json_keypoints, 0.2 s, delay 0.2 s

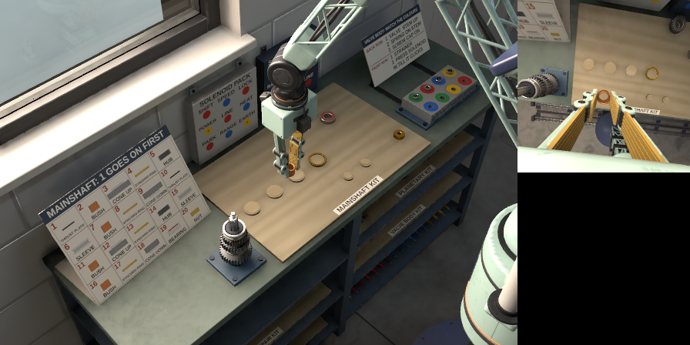R 631 248 210, 1 -2 -100, 0 -100 2, 29. Camera -238 1136 1531, 50 -45 -74, -68 -73 -2
{"arm": {"points": [630.3, 249.9, 329.6, 630.9, 272.4, 209.2, 631.0, 223.0, 210.1]}}

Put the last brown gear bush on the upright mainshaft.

{"arm": {"points": [621.7, 347.2, 370.1, 621.7, 367.0, 250.1, 621.7, 327.0, 250.1]}}
